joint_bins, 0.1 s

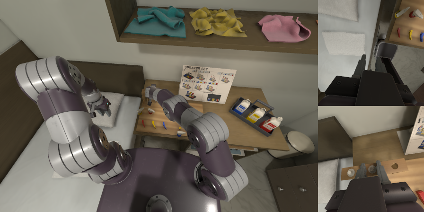R joints -36 51 52 26 -65 27 90, 623 111 192, 70 1 -71, 0 -100 0, 32. L joints 32 1 44 101 0 35 -32, 330 360 286, -1 0 -100, 0 -100 0, 30. Torso joints 824. Base. Camera 12 10 907, 55 6 -84, 11 -99 0

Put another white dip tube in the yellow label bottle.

128 128 128 128 128 128 128 87 128 128 128 128 128 128 128 82 128 128 128 128
